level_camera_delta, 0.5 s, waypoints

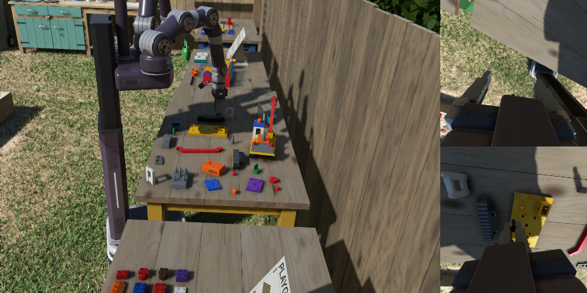R 17 775 1907, 0 100 0, 25 0 -97, 12. L -290 607 2318, 0 100 0, 26 0 -97, 94. Base. Camera 1677, 2 46 89, 100 -4 0

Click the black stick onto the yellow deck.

R535511473500481500488 L501501501500500500500 B501500501
